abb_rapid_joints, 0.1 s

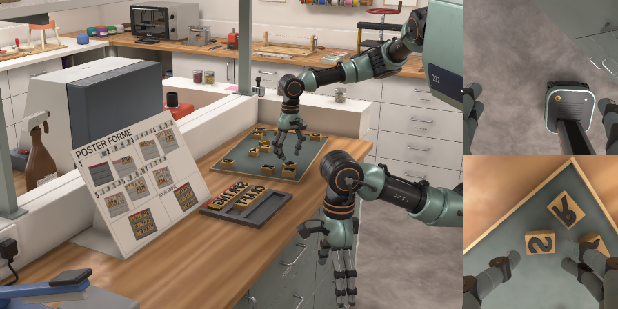R joints -12 61 92 60 -80 -22, 376 -532 67, -1 0 -100, 91 40 0, 46, tips 0 -32 146, 12 31 147, -12 31 147. L joints 18 8 96 8 -114 91, 497 281 107, 0 0 -100, 0 -100 0, 126, tips 0 75 145, 12 -74 147, -12 -74 147. Torso joints 846. Base. Camera 865 1232 760, -15 -92 -36, -99 16 0
T_ROB_R: MoveAbsJ [-11.7,60.6,92.3,60.4,-79.7,-21.9], vmax, fine, tool0;
T_ROB_R: g_MoveTo 45.9;
T_ROB_R: Set_thumb [0.0,-31.9,145.8];
T_ROB_R: Set_index [11.5,31.2,146.5];
T_ROB_R: Set_middle [-11.5,31.0,146.8];
T_ROB_L: MoveAbsJ [17.6,8.0,96.2,8.4,-113.8,90.9], vmax, fine, tool0;
T_ROB_L: g_MoveTo 126.1;
T_ROB_L: Set_thumb [0.0,75.1,145.4];
T_ROB_L: Set_index [11.5,-74.1,146.5];
T_ROB_L: Set_middle [-11.5,-74.1,146.5];
Set_torso [846.1];
Set_base [0.0,0.0,0.0];

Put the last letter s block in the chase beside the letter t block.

T_ROB_R: MoveAbsJ [-11.9,60.6,92.4,60.3,-79.6,-21.7], vmax, fine, tool0;
T_ROB_R: g_MoveTo 45.8;
T_ROB_R: Set_thumb [0.0,-32.9,145.8];
T_ROB_R: Set_index [11.5,31.0,146.5];
T_ROB_R: Set_middle [-11.5,30.8,146.8];
T_ROB_L: MoveAbsJ [17.6,8.0,96.2,8.4,-113.8,91.0], vmax, fine, tool0;
Set_base [0.0,-0.1,0.0];
